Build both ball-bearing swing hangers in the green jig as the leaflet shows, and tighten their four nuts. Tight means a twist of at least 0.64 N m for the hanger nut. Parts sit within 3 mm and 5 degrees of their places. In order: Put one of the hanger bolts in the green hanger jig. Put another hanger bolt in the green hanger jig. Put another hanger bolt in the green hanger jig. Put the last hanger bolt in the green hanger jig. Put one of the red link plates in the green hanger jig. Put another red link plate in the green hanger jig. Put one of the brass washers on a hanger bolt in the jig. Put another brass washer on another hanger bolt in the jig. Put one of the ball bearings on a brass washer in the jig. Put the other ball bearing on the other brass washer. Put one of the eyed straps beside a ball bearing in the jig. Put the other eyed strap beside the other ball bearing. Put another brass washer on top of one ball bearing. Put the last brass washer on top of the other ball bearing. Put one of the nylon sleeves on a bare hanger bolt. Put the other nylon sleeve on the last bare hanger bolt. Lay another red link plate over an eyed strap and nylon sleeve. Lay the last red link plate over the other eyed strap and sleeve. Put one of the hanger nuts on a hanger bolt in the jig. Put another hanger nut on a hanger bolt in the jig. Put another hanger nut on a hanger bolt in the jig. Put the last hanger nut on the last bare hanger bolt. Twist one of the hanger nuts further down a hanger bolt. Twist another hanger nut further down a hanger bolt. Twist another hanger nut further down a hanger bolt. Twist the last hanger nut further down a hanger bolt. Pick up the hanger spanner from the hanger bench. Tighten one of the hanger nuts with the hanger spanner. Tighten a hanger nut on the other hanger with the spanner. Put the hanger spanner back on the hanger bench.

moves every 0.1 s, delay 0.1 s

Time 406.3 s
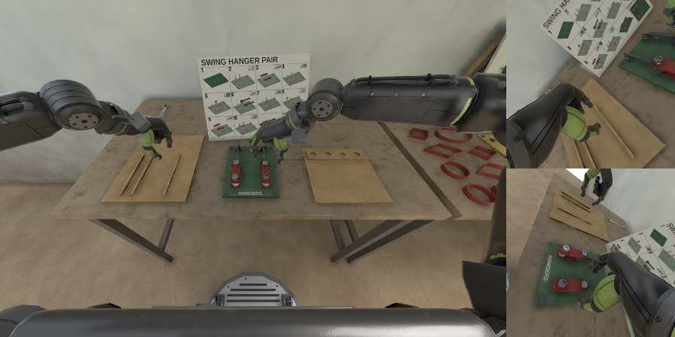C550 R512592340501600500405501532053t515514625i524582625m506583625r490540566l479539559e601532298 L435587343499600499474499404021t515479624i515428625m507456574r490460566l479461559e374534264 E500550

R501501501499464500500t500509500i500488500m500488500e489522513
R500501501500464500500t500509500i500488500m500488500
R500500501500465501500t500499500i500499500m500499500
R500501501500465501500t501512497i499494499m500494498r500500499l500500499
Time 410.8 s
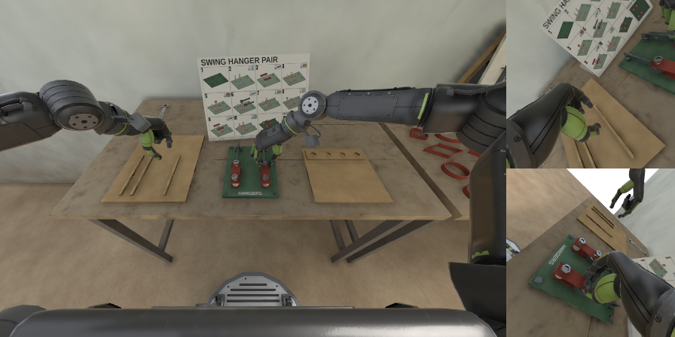C550 R511603343497600501403497523011t515535624i523560625m506561626r490542557l478541552e595530301 L435587342499600499474499404021t515479624i515428625m507456574r490460566l479461559e374534264 E500550

R500499498500524501500
R500499498501513500500
R501499498500509500500
R501499498500508500500
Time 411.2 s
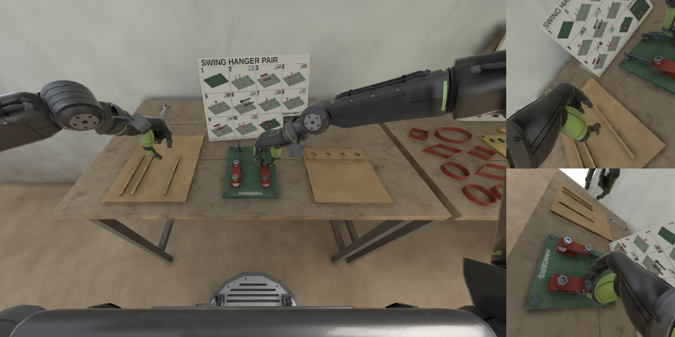C550 R511603343497600501410496544011t515535624i523560625m506562626r490542556l478542551e590517298 L435588343499600499474499404021t515479624i515428625m507456574r490460566l479461559e374534264 E500550

R501499499500508500500
R501499498500508499500
R501499499500508499500
R501499499500508500500e479481495
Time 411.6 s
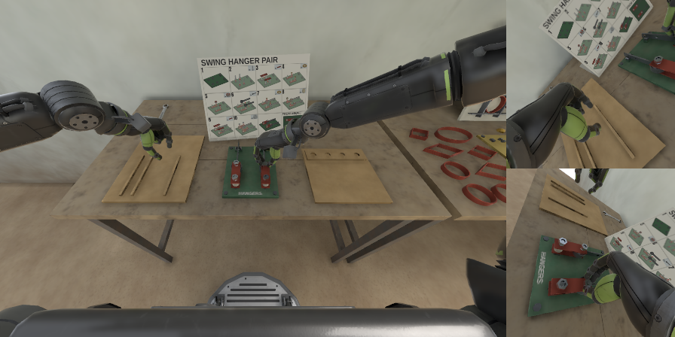C550 R511603343498600502415497553011t515535624i523560625m506562626r490542556l478542551e582508297 L435587342499600499474499404021t515479624i515428625m507456574r490460566l479461559e374534264 E500550

R501499499501508500500e487489497
R502499499501508500500e495495498
R501499499500509500500
R501500498499513500500
